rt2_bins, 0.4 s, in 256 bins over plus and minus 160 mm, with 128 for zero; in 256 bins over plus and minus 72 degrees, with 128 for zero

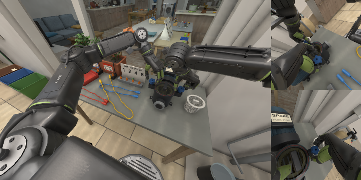R 498 -46 150, 1 0 -100, 63 -78 1, 41, tips 15 19 125, 24 75 126, 6 75 125, -10 40 66, -22 39 59. L 497 110 154, 0 0 -100, 24 97 0, 42, tips 15 -18 124, 24 -75 126, 6 -75 126, -10 -40 66, -21 -39 60. Base. Head 24 46. Camera 97 34 481, 63 28 -72, 41 -91 0

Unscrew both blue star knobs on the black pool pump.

0 128 127 128 128 128 105 215 128 136 128 128 123 128 128 122 128 128 128 128 128 128 128 128 128 128 128 128 105 217 128 118 129 128 138 128 128 136 128 128 128 128 128 128 128 128 128 128 128 128
